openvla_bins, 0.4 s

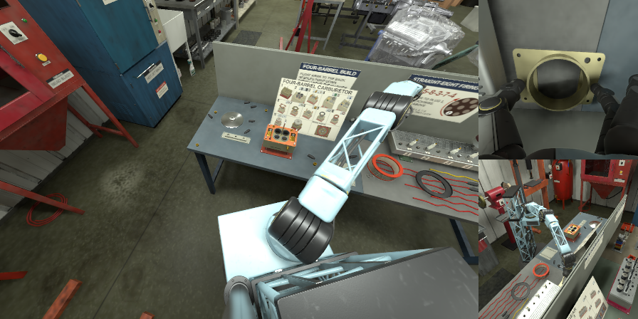R 849 -196 1033, -1 55 84, -96 -24 15, 128, tips 0 -77 176, 30 124 157, 0 74 178, -30 125 157. Base. Camera 1615, 0 -55 -83

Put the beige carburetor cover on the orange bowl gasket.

128 130 132 128 128 128 214 128 128 128 128 128 128 128 128 128 128 128 128 128 128 128
